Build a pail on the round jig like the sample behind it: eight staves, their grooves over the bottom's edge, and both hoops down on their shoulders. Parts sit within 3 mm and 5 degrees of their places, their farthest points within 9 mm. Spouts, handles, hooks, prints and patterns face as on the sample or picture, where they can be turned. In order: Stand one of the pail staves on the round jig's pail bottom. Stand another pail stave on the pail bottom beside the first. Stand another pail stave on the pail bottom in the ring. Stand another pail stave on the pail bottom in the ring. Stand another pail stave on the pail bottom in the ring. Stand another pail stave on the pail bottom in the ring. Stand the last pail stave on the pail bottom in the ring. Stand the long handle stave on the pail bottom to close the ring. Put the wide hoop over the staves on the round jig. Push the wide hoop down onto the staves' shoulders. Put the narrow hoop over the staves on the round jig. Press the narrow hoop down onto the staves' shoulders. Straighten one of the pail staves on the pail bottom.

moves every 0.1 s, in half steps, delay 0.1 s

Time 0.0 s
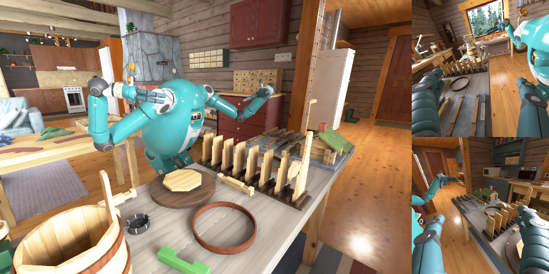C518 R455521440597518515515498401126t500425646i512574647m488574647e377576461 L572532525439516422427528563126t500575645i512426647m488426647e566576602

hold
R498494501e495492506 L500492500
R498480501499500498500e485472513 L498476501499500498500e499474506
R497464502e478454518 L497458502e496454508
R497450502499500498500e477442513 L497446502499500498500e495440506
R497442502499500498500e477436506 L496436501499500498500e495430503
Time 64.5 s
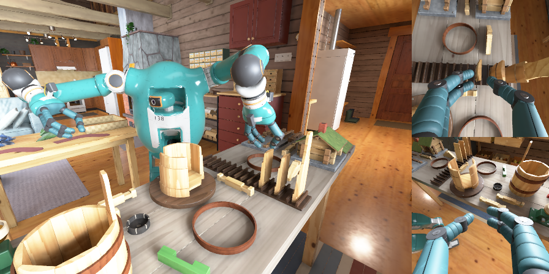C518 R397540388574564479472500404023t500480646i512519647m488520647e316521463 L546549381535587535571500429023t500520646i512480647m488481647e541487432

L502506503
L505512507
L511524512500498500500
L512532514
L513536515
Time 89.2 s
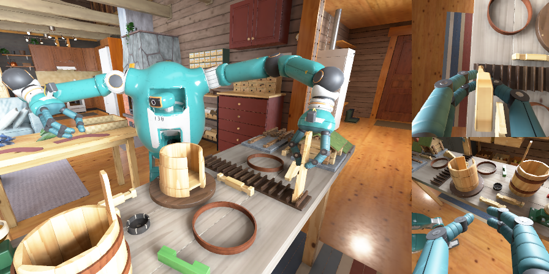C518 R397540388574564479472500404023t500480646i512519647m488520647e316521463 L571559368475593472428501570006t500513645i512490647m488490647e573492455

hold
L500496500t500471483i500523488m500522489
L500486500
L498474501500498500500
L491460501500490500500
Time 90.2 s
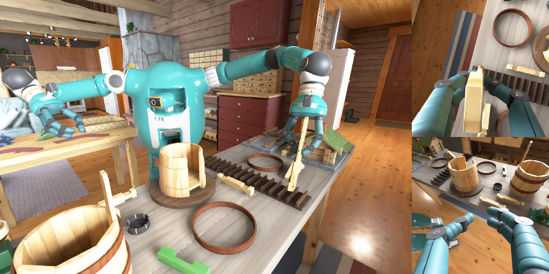C518 R397540388574564479472500404023t500480646i512519647m488520647e316521463 L566549368482593467414501551004t500511644i512490646m488490646e574484460

L467492506500462500500
L469492504500460500500e491468504
L468492503500460500500
L466492504501460502500
L466498504501460502500
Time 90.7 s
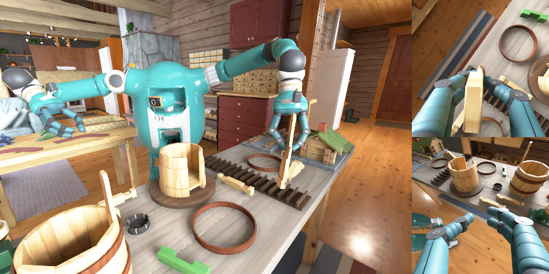C518 R397540388574564479472500404023t500480646i512519647m488520647e316521463 L557547369494593463402501518004t500511644i512490646m488490646e573477462

L466496504500462500500
L466496504500462500500
L466496504500460500500
L465496502500460500500
L467498501500460500500
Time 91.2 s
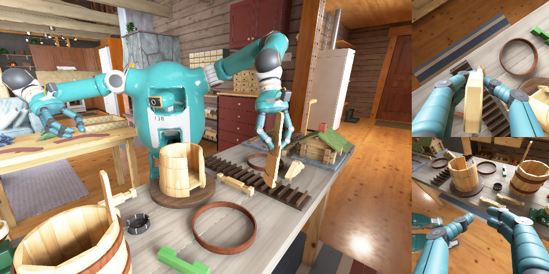C518 R397540388574564479472500404023t500480646i512519647m488520647e316521463 L549546370507593463402500482004t500511644i512490646m488490646e568471459

L467498501500460500500e463476475
L465498502500460500500
L463498503500460500500
L465500502500462500500
L467500501500462500500
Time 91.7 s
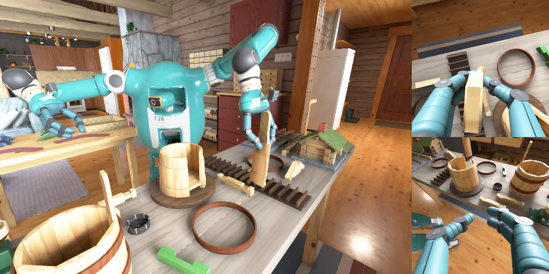C518 R397540388574564479472500404023t500480646i512519647m488520647e316521463 L539545370520593468415500448004t500511644i512490646m488490646e559466452

L467500501500460500500
L465500502500460500500
L465500502500460500500
L465500502500462500500
L466500500498462501500
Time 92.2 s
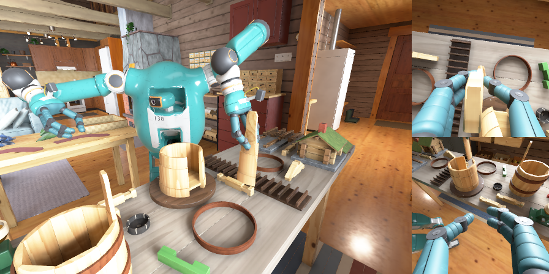C518 R397540388574564479472500404023t500480646i512519647m488520647e316521463 L530546370530593477439500421004t500511644i512490646m488490646e548465445

L466500500498462501500
L467500501500462500500
L467500501500462500500
L465500502500460500500e451504478
L467500501500460500500
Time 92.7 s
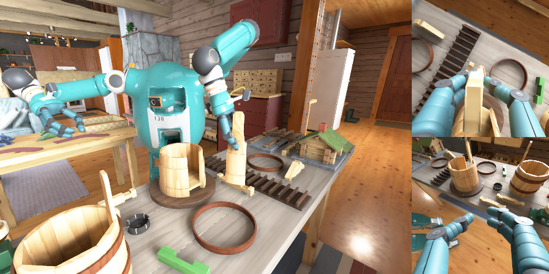C518 R397540388574564479472500404023t500480646i512519647m488520647e316521463 L521546371535593488471499404004t500511644i512490646m488490646e537466438

L466500500500462500500
L468502500500462500500
L468504500499462498500
L468506500500462500500
L468506500500462500500t500472484i500524487m500523488
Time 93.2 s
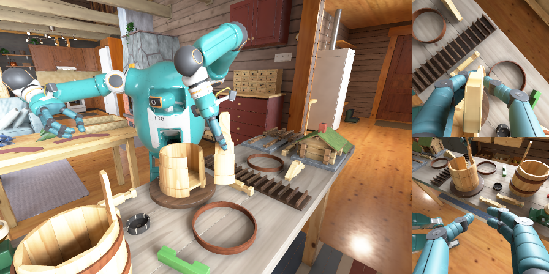C518 R397540388574564479472500404023t500480646i512519647m488520647e316521463 L512546371537593501506499400004t500511644i512490646m488490646e525469433

L468508500500460500500
L468508500500460500500
L471510501500462500500
L471512501500462500500
L470512499500462500500
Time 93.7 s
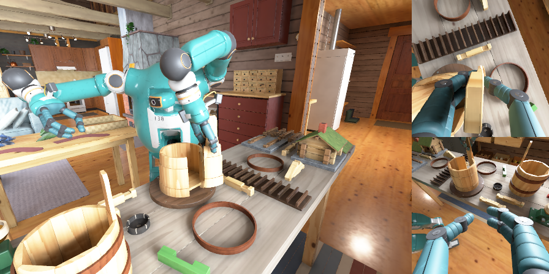C518 R397540388574564479472500404023t500480646i512519647m488520647e316521463 L504548371533593515542499409004t500511644i512490646m488490646e515476428

L470512499500462500500
L474512498497466499500
L477512499499470498500
L484506499500478500500
L490504500500488500500
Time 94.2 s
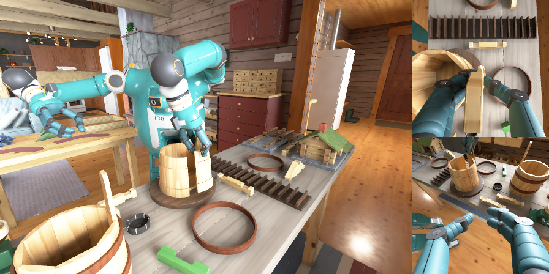C518 R397540388574564479472500404023t500480646i512519647m488520647e316521463 L497551371527593524568499427004t500511644i512490646m488490646e506485426

hold
hold
hold
L500500500500498500500
hold
hold
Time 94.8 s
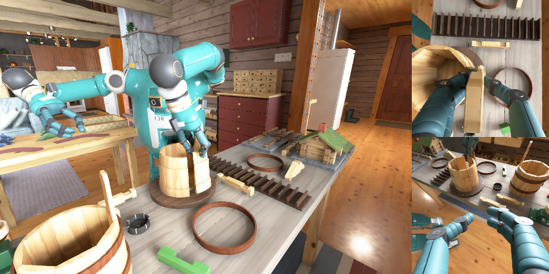C518 R397540388574564479472500404023t500480646i512519647m488520647e316521463 L496552371527593525571499429004t500511644i512490646m488490646e505487426

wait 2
L495506503501500502500
L490512507502500503500
L485522510503500505500
L485526513503500505500
L490522510
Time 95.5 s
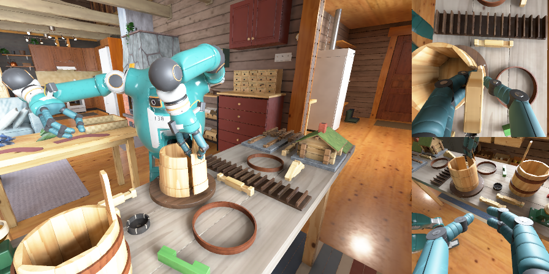C518 R397540388574564479472500404023t500480646i512519647m488520647e316521463 L494554372524593526571501430004t500511644i512490646m488490646e505488425

L497514502
hold
hold
hold
hold
L499502503500498500500
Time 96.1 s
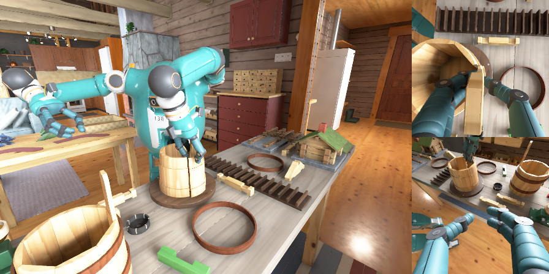C518 R397540388574564479472500404023t500480646i512519647m488520647e316521463 L492557373523593527571503430004t500511644i512490646m488490646e505489425

L499500506500496500500
L497500507
L496500508501500502500
L496500508504500502500
L496500505505500504500
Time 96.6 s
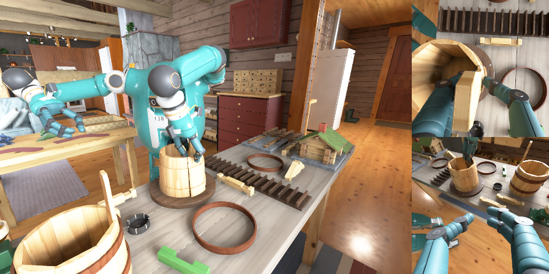C518 R397540388574564479472500404023t500480646i512519647m488520647e316521463 L492557375522593528572504431004t500511644i512490646m488490646e506488425

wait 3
Lt500482491i500516492m500516492
L500502500t500496498i500504498m500504498
Lt500501500i500499500m500499500
Lt500502500i500498500m500498500
Lt500503500i500497500m500497500
Lt500505500i500494500m500494500
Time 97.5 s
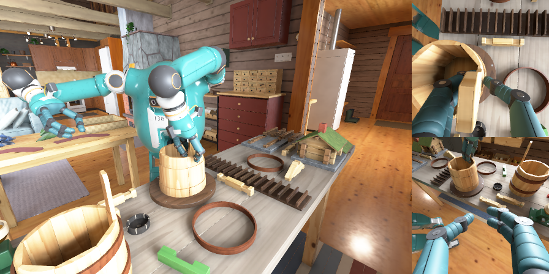C518 R397540388574564479472500404023t500480646i512519647m488520647e316521463 L491557375521593530572506431009t500514645i512488647m488488647e506489425

Lt500507500i500493500m500493500
Lt500505501i500495500
hold
R506500501501498502500t500494500i500506500m500506500 L500494500
R517502503501496504500t500485500i500515500m500515500 L500478500
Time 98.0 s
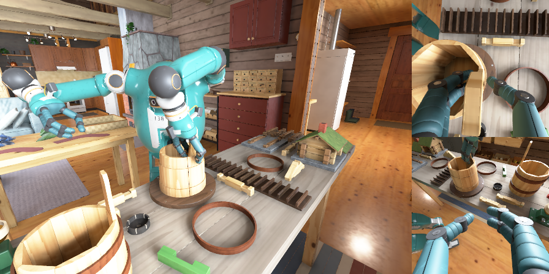C518 R397540388574564479472500404023t500480646i512519647m488520647e316521463 L491557375521593530572506431023t500521645i512481647m488481647e506489425

R537502504502494506500t500478500i500522500m500522500 L499454498
R563504507502488510500t500474500i500526500m500526500 L499424498
R587506510506482515500t500479500i500521500m500521500 L499402498
R600506511505480518500m500513499 L499394498
R606508512506480520500 L505408504500504500500
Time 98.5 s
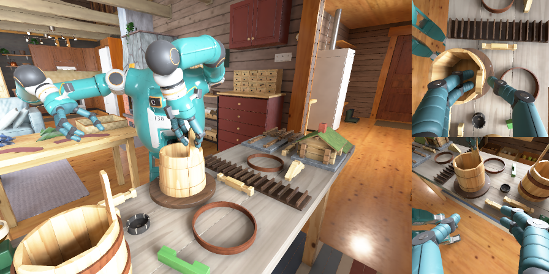C518 R410541390570570487481500402079t500451646i512547647m488547647e321520451 L491542375521593529572506431023t500521646i512481647m488480647e505482427

R608508512506480520500 L518442519499514503500
R607506514505480518500m500501500 L533482533500524507500e568434524
R601504513504480517500 L542516539500532510500
R585504510505484514500 L542536539500536510500
R555504506504490509500 L539544539500538510500
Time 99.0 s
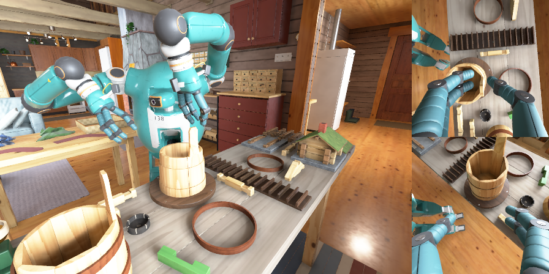C518 R438543394557582503500504400090t500446646i512552647m488553647e343522426 L496530381521594525560508420023t500521646i512481647m488480647e516467432

R528502502502494506500 L536540531500538510500
R512500504 L535538522498538511500
R507500503 L530542511501538512500
L526542499501536512500
L523542487500536510500
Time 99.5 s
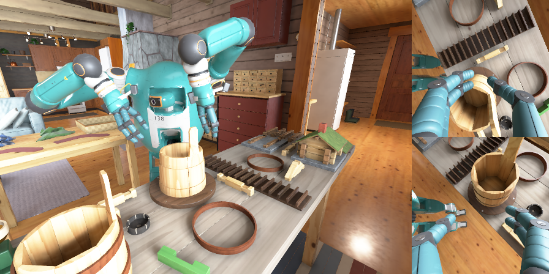C518 R446543396552585508505506400090t500446646i512552647m488553647e352521420 L506542388520597517527511404023t500521646i512481647m488480647e533465437

L517540476498536511500
R500500500 L512540465498538511500
L508540455498538511500
L506542449500538510500
L504540446498536511500
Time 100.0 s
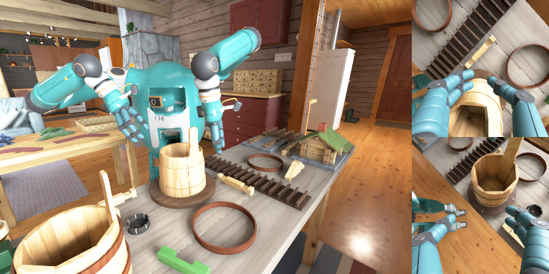C518 R447543396553585507505506400090t500446646i512552647m488553647e352521420 L511553380515598509492510401023t500521646i512481647m488480647e538474435

L503536449497532509500
L500524461497522507500
L497514475499514503500
L497506485
L499504491498502501500
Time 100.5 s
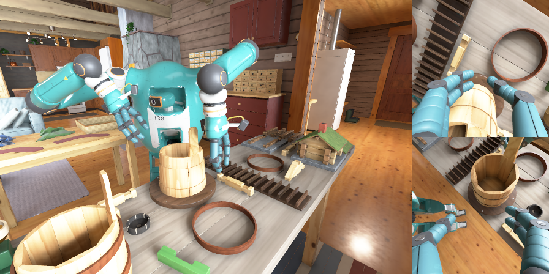C518 R447543396553585507505506400090t500446646i512552647m488553647e352521420 L511560369510599505467508406023t500521646i512481647m488480647e535483431

L499502496498502501500
hold
hold
hold
B500498502
B501495506
